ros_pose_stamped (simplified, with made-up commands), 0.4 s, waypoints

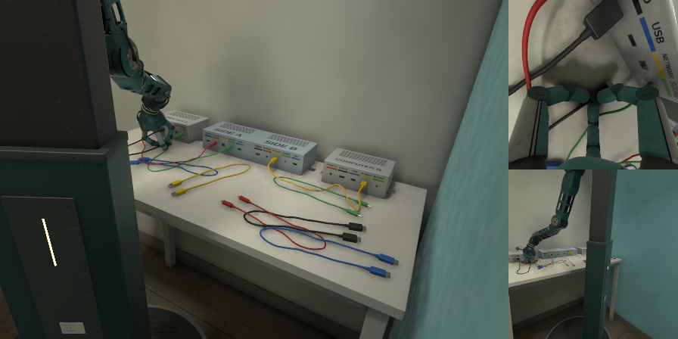R 500 -42 3, 28 -23 -93, -19 -96 18, 15, tips 0 -16 136, 14 8 134, -14 8 136. Base. Camera -635 -320 454, 90 -5 -43, -3 -100 5
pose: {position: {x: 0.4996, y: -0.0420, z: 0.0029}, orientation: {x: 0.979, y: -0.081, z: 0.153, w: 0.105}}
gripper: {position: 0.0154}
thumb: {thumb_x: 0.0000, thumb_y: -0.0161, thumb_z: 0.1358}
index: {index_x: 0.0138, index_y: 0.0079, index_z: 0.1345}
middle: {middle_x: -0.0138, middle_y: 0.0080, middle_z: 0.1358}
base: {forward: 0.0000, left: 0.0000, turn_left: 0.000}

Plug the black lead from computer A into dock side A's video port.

pose: {position: {x: 0.4990, y: -0.0418, z: -0.0001}, orientation: {x: 0.980, y: -0.081, z: 0.150, w: 0.105}}
gripper: {position: 0.0000}
thumb: {thumb_x: 0.0000, thumb_y: -0.0060, thumb_z: 0.1298}
index: {index_x: 0.0015, index_y: 0.0008, index_z: 0.1274}
middle: {middle_x: -0.0008, middle_y: 0.0010, middle_z: 0.1268}
